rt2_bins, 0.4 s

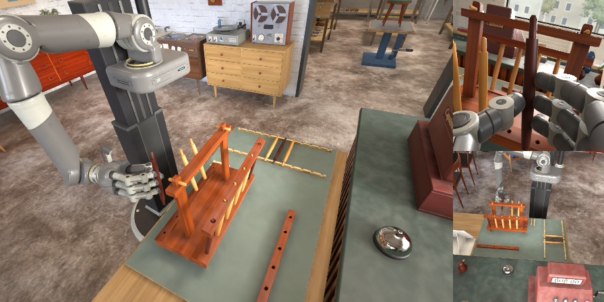R 383 -313 996, 93 37 4, 36 -92 17, 8, tips 0 -16 175, 30 15 177, 0 15 177, -30 15 177. Base. Camera 856 -586 1500, -45 63 -64, 83 55 -5

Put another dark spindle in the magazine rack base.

0 163 76 128 163 116 91 255 128 128 128 128 128 128 128 128 128 128 128 128 128 128 128
